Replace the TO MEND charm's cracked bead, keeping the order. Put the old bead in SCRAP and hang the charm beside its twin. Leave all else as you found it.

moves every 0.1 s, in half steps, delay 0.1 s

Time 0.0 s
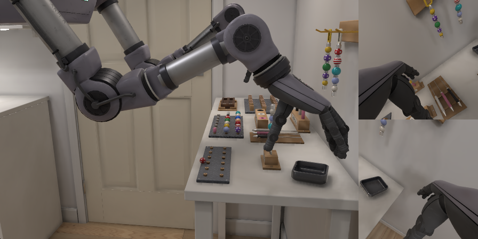C515 R554552390500600500599500483096t515488623i526605624m505606625r484606622l460602603e459531418 L567538510500600500401500517096t515512623i526395624m505394625r484394622l460398603e476533515

hold
R500494500 L500494500
R500480500e500482500 L500482500e500482500
R502466501e500464500 L500468500e498466499
R502464501e498460499 L500464500e497460501
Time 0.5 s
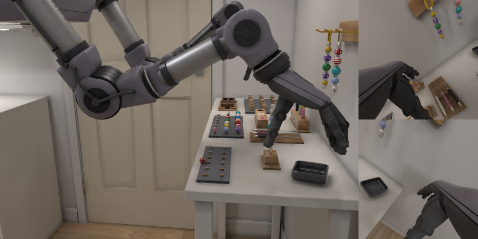C515 R554548390500600500599500483096t515488623i526605624m505606625r484606622l460602603e459527418 L567534510500600500401500517096t515512623i526395624m505394625r484394622l460398603e476529515

R500476500e498472499 L500476500e498472499
hold
hold
hold
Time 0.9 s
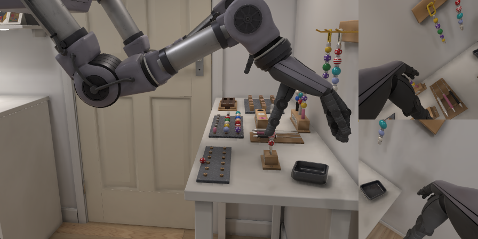C515 R554545390500600500599500483096t515488623i526605624m505606625r484606622l460602603e459524418 L567531510500600500401500517096t515512623i526395624m505394625r484394622l460398603e475526515

hold
L500498500
hold
Rr500497501
Rr502477499l503488505
Rr505443480l509458503
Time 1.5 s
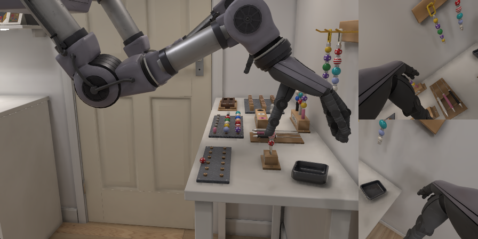C515 R554545390500600500599500483096t515488623i526605624m505606625r484604622l460602603e459524418 L567531510500600500401500517096t515512623i526395624m505394625r484394622l460398603e476526515

Rr504441455l512439479
Rr502463450l509453455
Rl503480457
hold
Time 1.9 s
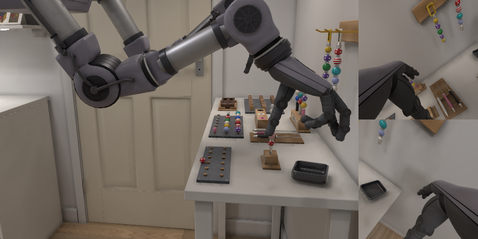C515 R554545390500600500599500483096t515488623i526605624m505606625r489540575l473537574e459524418 L567531510500600500401500517096t515512623i526395624m505394625r484394622l460398603e476526515

Rr500500495l500500493
R496502495t500502501i500498501m500498500r500501496l500500497 L498502495498502499500t500498501i500502501m500502500r500502500l500502501
R487504482500502500500t500505501i499495501m500494500 L493506480492504498500t500495501i499505501m500506500r501506500l501504502
R476508464501506498500t500509501i499491501m500491500 L483510464485508499500t500492501i499509501m500509500r501509500l501506503
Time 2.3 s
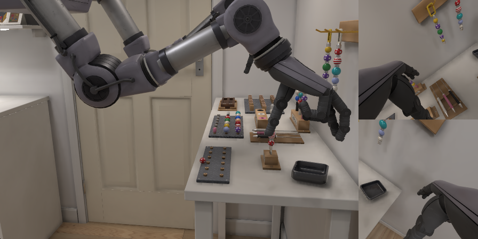C515 R553545390500600500599500483096t515489623i526604625m505605625r489540566l473537560e458525417 L567531509501600499402501518096t515511623i526396625m505395625r484395622l461399604e474527515

R462512448501508498500t500510501i499490500m500490500 L476514448477510497500t500490501i499510500m500510500r501510500l501506503
R452514438501508498500t500510500i499490500m500489500 L470512438472512496500t500489500i499510500m500511500r501510500l501506503
R442510427501508498500t500510500i499491500m500489500 L464510433468514496500t500489500i499509500m500511500r501510500l502507503
R434504425501508498500t500511500i499490500m500489500 L462506432468514496500t500490500i499510500m500511500r501511500l502508502
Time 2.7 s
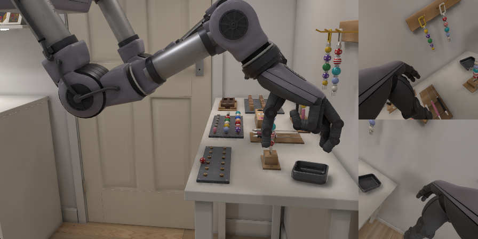C515 R544547378502600501597499477075t515502625i525591626m505592625r489540566l473537560e448530406 L561534497502598481404507525074t515498625i525409626m505408625r485408622l462407608e467530513

R427498429501506498500t500511500i499490500m500489500 L458502434467512498500t500490500i499510500m500511500r501511500l502509501
R421494432499504497500t500511500i499489500m500489500 L454498434465512497500t500489500i499511500m500511500r501511500l502510500
R417486444499500497500t500510500i499489500m500489500 L455492437465512497500t500490500i499511500m500511500r501511500l502509500
R415478456500496500500t500510500i499489500m500489500 L454488441466510500500t500490500i499511500m500511500r501511500l502510500
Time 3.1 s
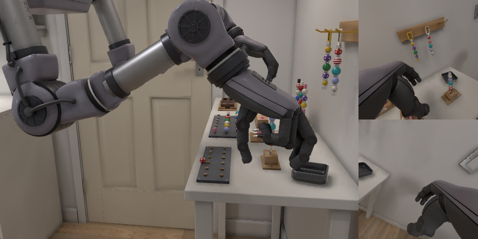C515 R528547363504600501596497473048t515515624i523578626m505578625r489540566l473537560e430533388 L551533482501591458407516532048t515485625i523422626m505422625r486422622l465420609e456533511

R420474471498492504500t500510500i499494500m500495500 L454484446466510500500t500491500i499511500m500511500r501511500l502510500
R430474487498488504500t500508500i499494500m500495500 L456480451469508499500t500490500i499506500m500505500r500505500l502510500
R442478498500488504500t500503500m500496500 L461480463473506499500t500496500i500505500m500504500r500504500l501505500
R460484503502492505500t500501499i500497499m500498499 L471486473479504500500t500496500m500502500r500502500l501504500
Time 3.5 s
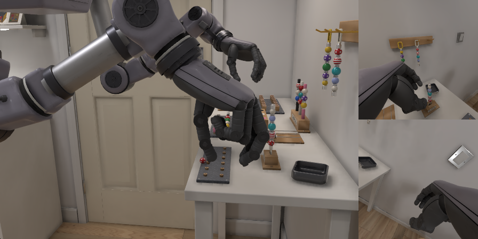C515 R512541359502600499598498480028t515526625i522568626m505569625r489540566l473537560e412528370 L541529470498578438409524533025t515474625i522434626m505433625r487433622l468432609e447535510

R482494504501496503500t500501500i500500499m500499500 L488492489t500496499i500504499
R496498503i500500499m500499500 L496496498497502501500t500498500i500500499l500501500
Ri500500501 L500500500i500499500l500501500
Ri500500501
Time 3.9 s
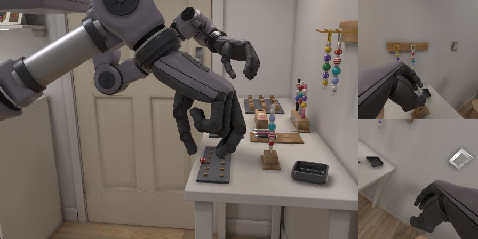C515 R508540359500600500599500483025t515527625i522567625m505567625r489540566l473537560e410526367 L538527468497574433409526533020t515471624i522437625m505435625r488435622l468434609e446535510

B500501500
B500507500
B500518500
B499529500
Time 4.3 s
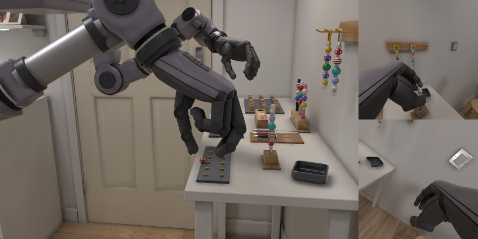C515 R508540360500600500598500483024t515527625i522567626m505566625r489540566l473537560e410526371 L539528469496574433409526533021t515471625i522435626m505435625r488435622l468435609e447535513

B499539500
B499549500
B499557500
B498562500
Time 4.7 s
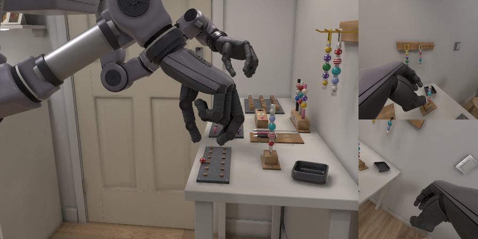C515 R511540378500600500598500483024t515527625i522567626m505566625r489540566l473537560e413526390 L542528487496574433409526533021t515471625i522435626m505435625r488435622l468435609e450535533

B498565501
B498568501
B498568500
B498564500
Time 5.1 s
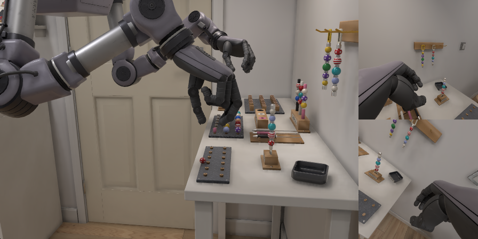C515 R515540408500600500599500483024t515527625i522567626m505566625r489540566l473537560e418526419 L546527516497574433409526533021t515471625i522435626m505435625r488435622l468435609e454535562

B499560500
B499554500
B499547500
B499538500
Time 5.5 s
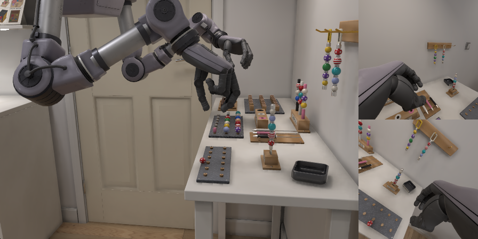C515 R519540433500600500599500483024t515527625i522567626m505566625r489540566l473537560e421526443 L550527541497574433409526533021t515471625i522435626m505435625r488435622l468435609e457535586

B499529500
B499518500
B500507500
hold
